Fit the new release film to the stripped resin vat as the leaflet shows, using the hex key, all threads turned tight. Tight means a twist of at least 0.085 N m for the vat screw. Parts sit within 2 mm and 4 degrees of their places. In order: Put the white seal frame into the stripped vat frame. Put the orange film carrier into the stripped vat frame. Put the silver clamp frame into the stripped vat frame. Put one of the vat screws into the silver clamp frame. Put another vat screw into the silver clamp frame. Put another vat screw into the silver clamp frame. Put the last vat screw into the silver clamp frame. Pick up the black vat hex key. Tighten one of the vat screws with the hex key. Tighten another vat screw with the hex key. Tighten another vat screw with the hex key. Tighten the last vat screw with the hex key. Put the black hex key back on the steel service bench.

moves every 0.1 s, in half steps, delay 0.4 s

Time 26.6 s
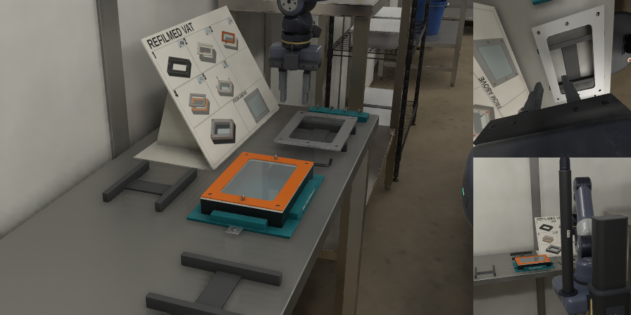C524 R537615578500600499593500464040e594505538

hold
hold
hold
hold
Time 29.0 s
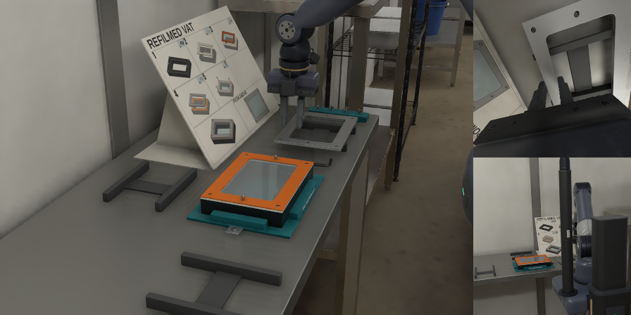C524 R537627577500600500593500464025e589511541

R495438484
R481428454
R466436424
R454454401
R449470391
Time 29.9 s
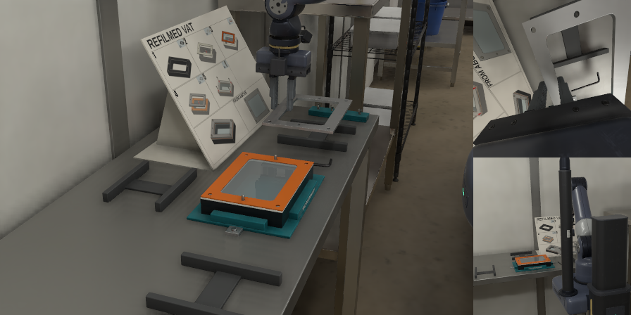C524 R526610557500600500593501464025e591503527

R447494386500502500500
R448498388
R449506391
R460512409
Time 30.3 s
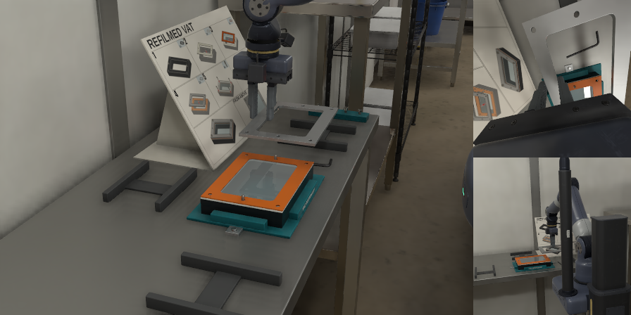C524 R514607532500600501593500464025e586504516

R475516441
R488514471
R494508485
R498502493
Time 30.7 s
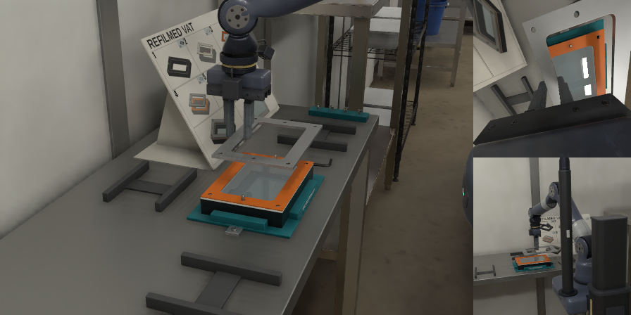C524 R503609509500600501593501463025e579510506

R501498498498500499500
hold
hold
hold
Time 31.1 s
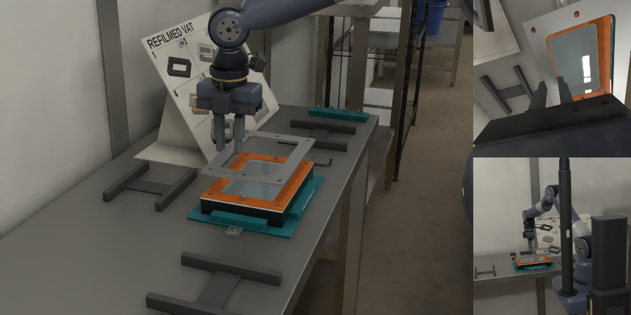C524 R500611504500600501593501463025e576512504

hold
hold
R505496504
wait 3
R502512501
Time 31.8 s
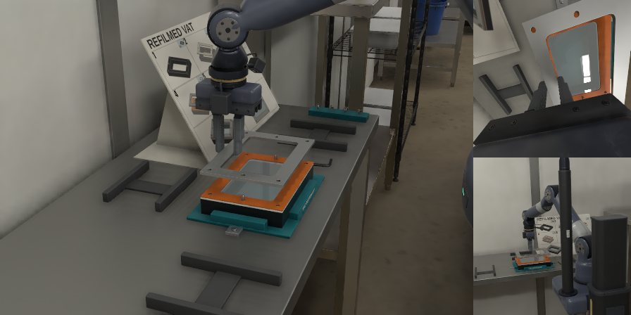C524 R500611504500600500593500463025e576512504

R502528501499500497500
R502532501
R500526500
R502518501
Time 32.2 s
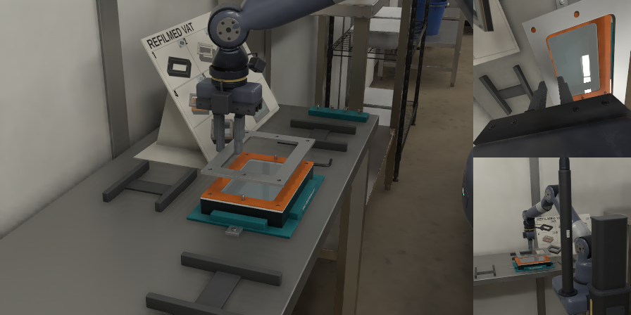C524 R500611504499600500593501463025e576513504

R502514501
R504512501
R504512501
hold
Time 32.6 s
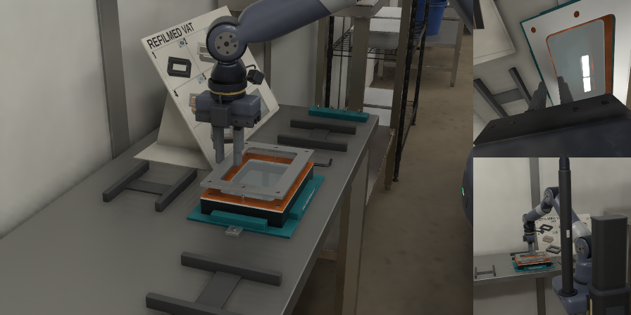C524 R500618504500600500593500463025e573516504

hold
hold
R502498501500500500511
hold
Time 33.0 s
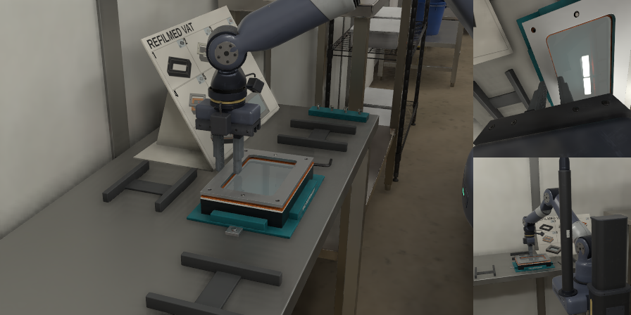C524 R500622504500600500593500463025e572517504

hold
hold
R504484501
R506458502
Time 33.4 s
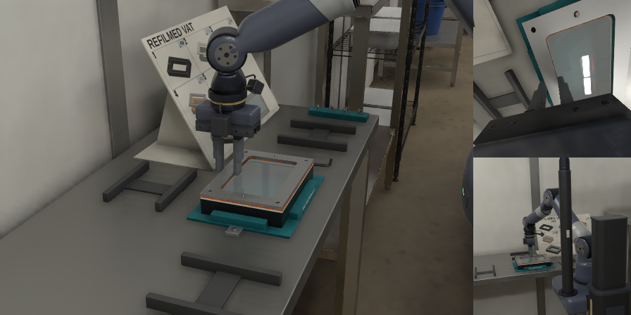C524 R500622504500600500593500463034e572517504

R517444525
R540452564
R558468593
R565478603
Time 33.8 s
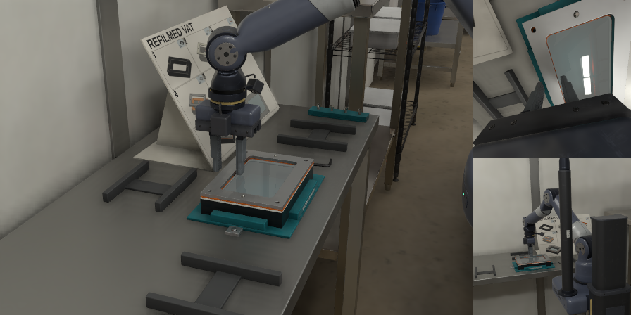C524 R500619504501600500593499463036e574515504

R567486606500502500500
R568492608
R568496608
R568498608
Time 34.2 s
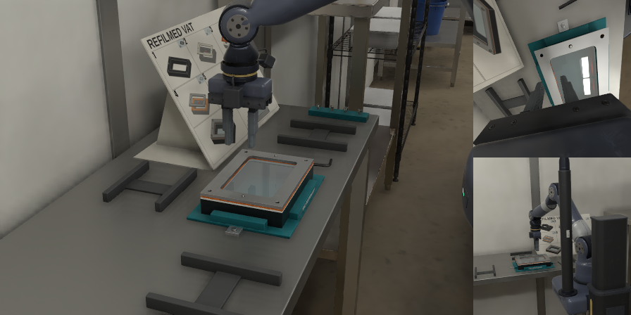C524 R511610521500600500593500463036e583506512

R566498608502502501500
R568500608
R566500608
R567502606501502498500
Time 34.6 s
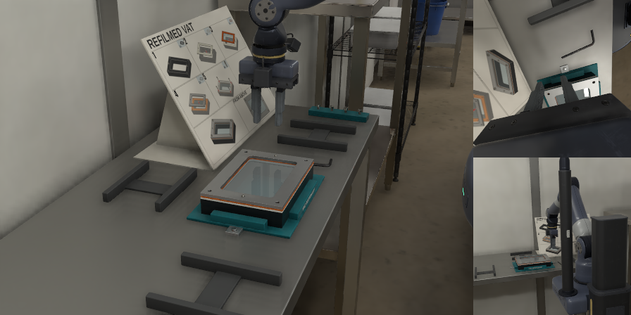C524 R523609542500600499593500462036e591501522

R568504608
R566506608
R567508606502502501500
R567510606
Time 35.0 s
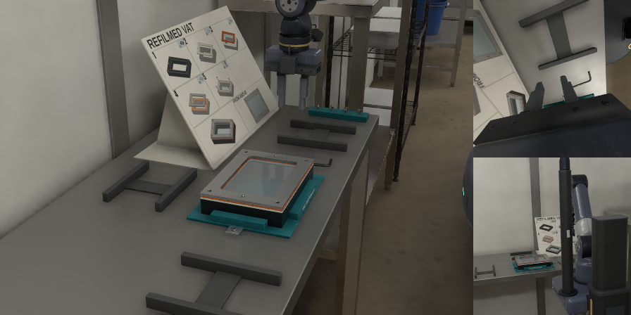C524 R540609568500600499592500461036e598500532

R565514605
R561518602
R548522579
R531526548
